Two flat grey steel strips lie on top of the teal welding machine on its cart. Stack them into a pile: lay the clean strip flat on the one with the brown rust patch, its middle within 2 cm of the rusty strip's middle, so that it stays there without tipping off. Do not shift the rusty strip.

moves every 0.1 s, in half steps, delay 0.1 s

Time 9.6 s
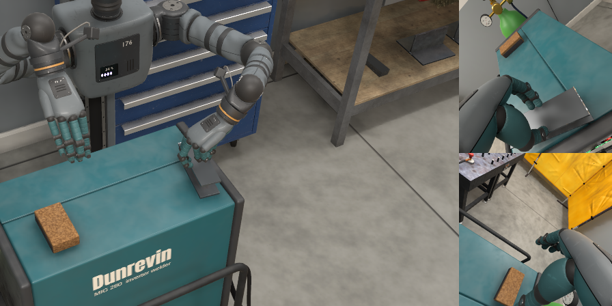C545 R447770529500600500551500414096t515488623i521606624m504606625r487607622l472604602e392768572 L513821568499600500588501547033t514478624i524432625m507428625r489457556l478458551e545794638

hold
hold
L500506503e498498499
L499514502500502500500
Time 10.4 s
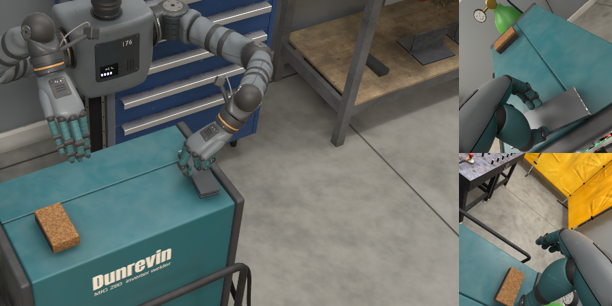C545 R447770529500600500551500414096t515488623i521606624m504606625r487607622l472604602e392768572 L513827568500600500588500547033t514478624i524432625m507428625r489457556l478458551e546796639

hold
L502500504
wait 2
Lt503478494i499508498m499511496r500500501l500500501
Lt502493498i499498500m499501498r500500502l501502502
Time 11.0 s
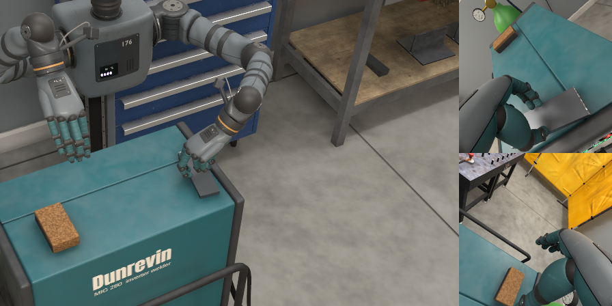C545 R447770529500600500551500414096t515488623i521606624m504606625r487607622l472604602e392768572 L513828568500600500588500547033t514478624i524431625m507428625r489457556l478458551e546797639

L500498503500500500500t501510501i500485501m499489500r500502505l501501504
Lt501516501i500481501m500485500r500502508l501502504
Lt500518501i501483500m500486501l500501503
Lt500510500i500493500m500493500r500500504
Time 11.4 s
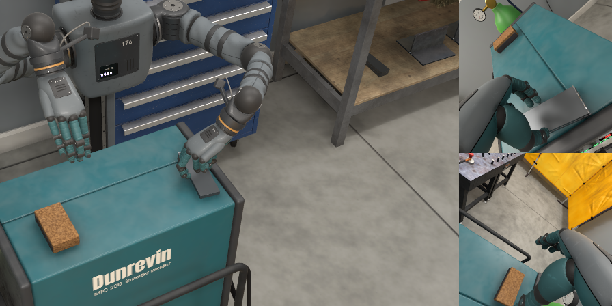C545 R447770529500600500551500414096t515488623i521606624m504606625r487607622l472604602e392768572 L513828568500600500588500547051t515485625i523419626m506419625r490459561l478460555e546797639

L499492504t500503500i500499500m500498500r500500502l500500502
L501480506
L499464504m500501500
L500450503l501500502
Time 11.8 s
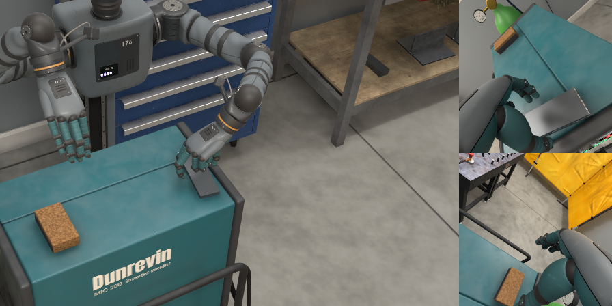C545 R447770529500600500551500414096t515488623i521606624m504606625r487607622l472604602e392768572 L513826568500600500588500547067t515494625i524412626m506412625r490460565l478460557e545796638

L500438503
L499428504
L498430506
L498440506e482460490
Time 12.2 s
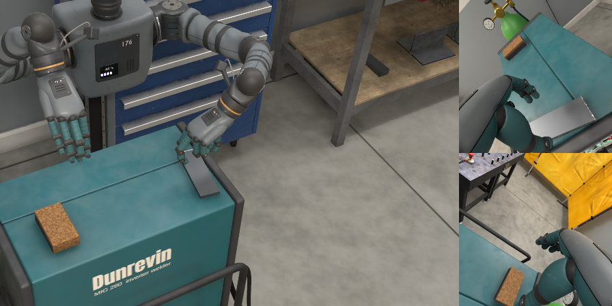C545 R447770529500600500551500414096t515488623i521606624m504606625r487607622l472604602e392768572 L513813568500600500588500547066t515494625i524412626m506413625r490460566l479460559e543789636

L498450506
L498462506
L499480504
hold
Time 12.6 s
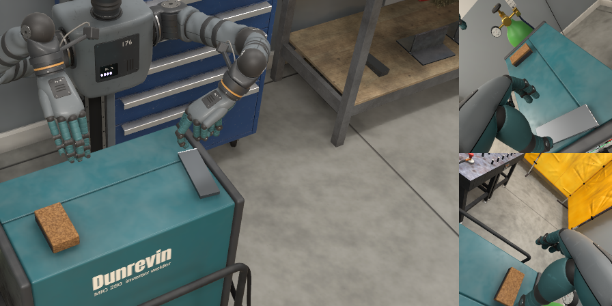C545 R447770529500600500551500414096t515488623i521606624m504606625r487607622l472604602e392768572 L512801568500600500589500547066t515494625i524412626m506413625r490460566l479460559e540782635

hold
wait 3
L501502506
hold
hold
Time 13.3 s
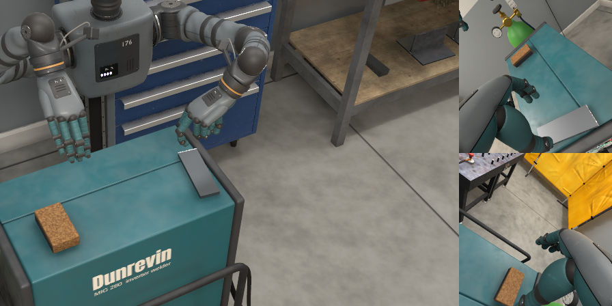C545 R447770529500600500551500414096t515488623i521606624m504606625r487607622l472604602e392768572 L512801569500600500588500547066t515494625i524412626m506413625r490460566l479460559e540782635

hold
hold
hold
hold
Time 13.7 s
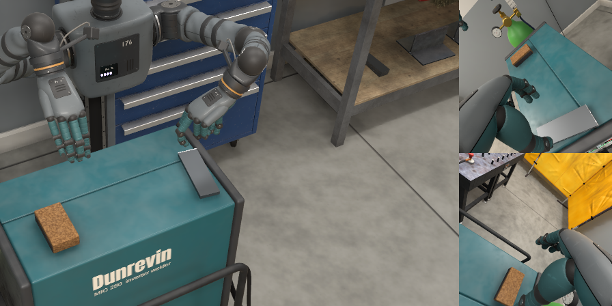C545 R447770529500600500551500414096t515488623i521606624m504606625r487607622l472604602e392768572 L512801569500600500588500547066t515494625i524412626m506413625r490460566l479460559e540782635

hold
hold
hold
hold
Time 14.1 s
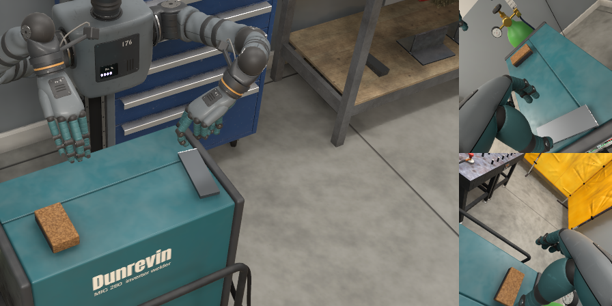C545 R447770529500600500551500414096t515488623i521606624m504606625r487607622l472604602e392768572 L512801569500600500588500547066t515494625i524412626m506413625r490460566l479460559e540782635

done
